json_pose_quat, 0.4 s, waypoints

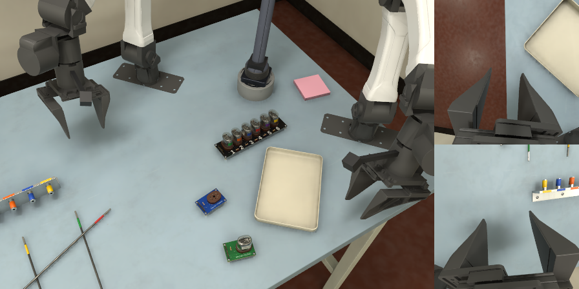R 362 -287 118, 32 6 -95, 80 -56 23, 75. L 349 300 112, 39 -12 -91, -77 -59 -25, 51. Camera 794 179 787, -57 -21 -79, -34 94 0
{"right": {"position": [0.362, -0.287, 0.118], "rotation": [0.049, 0.868, 0.468, 0.156], "gripper": 0.075}, "left": {"position": [0.349, 0.300, 0.112], "rotation": [0.037, -0.867, 0.454, -0.204], "gripper": 0.051}}

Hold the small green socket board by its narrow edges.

{"right": {"position": [0.376, -0.205, 0.118], "rotation": [0.116, 0.747, 0.633, 0.167]}, "left": {"position": [0.385, 0.281, 0.118], "rotation": [-0.011, -0.841, 0.494, -0.221], "gripper": 0.043}}
